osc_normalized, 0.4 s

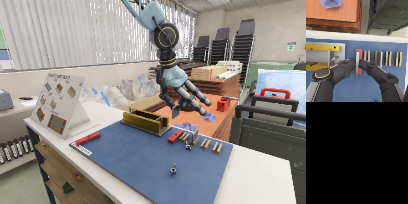R 806 8 1015, 31 3 -95, 18 -98 3, 1, tips 0 -13 177, 30 126 156, 0 11 178, -30 126 155. Camera 338 -356 1220, 65 70 -31, 73 -68 -2

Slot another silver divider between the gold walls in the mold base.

[-0.096, 0.530, 0.002, -0.001, -0.004, -0.002, 1.00, 0.000, 0.000, 0.000, 0.000, 0.000, 0.000, 0.000, 0.000, 0.000, 0.000, 0.000, 0.000]
